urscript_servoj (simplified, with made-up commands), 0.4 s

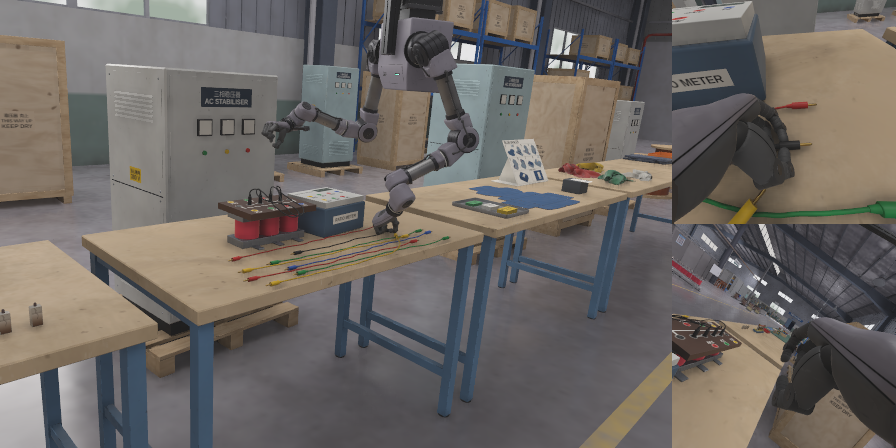R joints -3 14 113 63 -51 -45, 510 -174 285, 42 43 -80, 61 51 60, 10, tips 15 29 108, 22 64 109, 5 44 75, -11 41 66, -27 38 59. L joints -32 4 96 49 -65 -55, 105 154 -3, -42 -26 -87, -69 72 11, 1, tips 16 -34 107, 22 -55 108, 5 -44 72, -11 -40 64, -27 -38 58. Torso joints 710. Base. Camera 953 1988 552, -32 -91 -26, -95 31 7
right: servoj([-0.0473, 0.2386, 1.9661, 1.1006, -0.8871, -0.7803])
right: rq_move(228)
right: set_thumb([0.015, 0.029, 0.108])
right: set_index([0.022, 0.064, 0.109])
right: set_middle([0.005, 0.044, 0.075])
right: set_ring([-0.011, 0.041, 0.066])
right: set_little([-0.027, 0.038, 0.059])
left: servoj([-0.5669, 0.0657, 1.6701, 0.8467, -1.1394, -0.9608])
left: rq_move(253)
left: set_thumb([0.016, -0.034, 0.107])
left: set_index([0.022, -0.055, 0.108])
left: set_middle([0.005, -0.044, 0.072])
left: set_ring([-0.011, -0.040, 0.064])
left: set_little([-0.027, -0.038, 0.058])
set_torso([0.710])
set_base([0.000, 0.000, 0.0000])

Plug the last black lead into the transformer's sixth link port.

right: rq_move(229)
right: set_index([0.022, 0.063, 0.109])
right: set_middle([0.005, 0.043, 0.075])
right: set_ring([-0.012, 0.041, 0.067])
left: servoj([-0.5820, 0.0673, 1.7057, 0.8414, -1.1520, -0.9435])
left: rq_move(255)
left: set_thumb([0.016, -0.042, 0.105])
left: set_index([0.021, -0.048, 0.105])
left: set_middle([0.005, -0.044, 0.068])
left: set_ring([-0.011, -0.040, 0.059])
left: set_little([-0.027, -0.038, 0.054])
set_base([0.000, 0.000, 0.0001])
